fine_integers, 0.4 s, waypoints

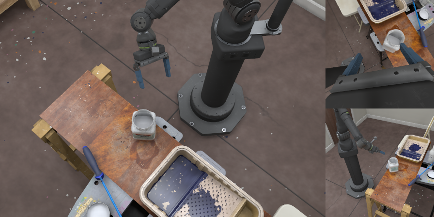R 398 298 237, -14 65 -75, 86 46 24, 110. Camera 433 886 1350, -4 -39 -92, -100 9 1
39816,29798,23746,-12241,-22557,-7421,11000

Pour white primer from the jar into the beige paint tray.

41395,31473,21425,-14399,-19412,-8776,11000
